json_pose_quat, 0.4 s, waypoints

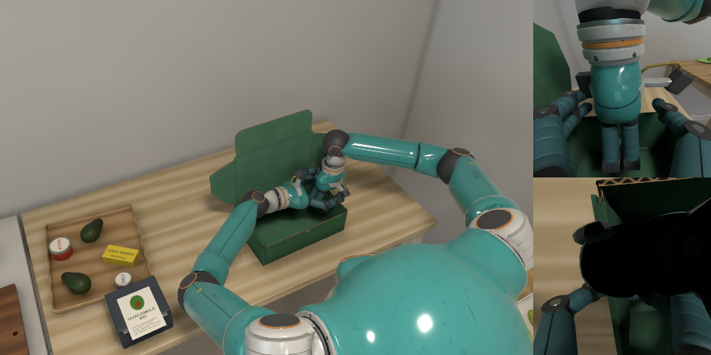R 515 -198 28, 0 0 -100, 0 100 0, 10, tips 0 -15 128, 12 12 131, -12 12 129. L 511 -190 116, 1 -99 -17, -99 1 -12, 85, tips 0 51 146, 12 -50 147, -12 -50 146. Base. Camera -254 446 1028, 64 -37 -67, -48 -88 3
{"right": {"position": [0.515, -0.198, 0.028], "rotation": [0.001, 0.001, -1.000, 0.000], "gripper": 0.010, "thumb": [0.000, -0.015, 0.128], "index": [0.012, 0.012, 0.131], "middle": [-0.012, 0.012, 0.129]}, "left": {"position": [0.511, -0.190, 0.116], "rotation": [0.423, 0.511, -0.569, 0.485], "gripper": 0.085, "thumb": [0.000, 0.051, 0.146], "index": [0.012, -0.050, 0.147], "middle": [-0.012, -0.050, 0.146]}, "base": [0.000, 0.000, 0.000]}

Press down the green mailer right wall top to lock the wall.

{"right": {"position": [0.515, -0.197, 0.028], "gripper": 0.000, "thumb": [0.000, 0.000, 0.121], "index": [0.012, -0.009, 0.115], "middle": [-0.012, 0.002, 0.122]}, "left": {"position": [0.512, -0.189, 0.105], "rotation": [0.421, 0.514, -0.567, 0.487], "gripper": 0.084, "middle": [-0.012, -0.050, 0.147]}}
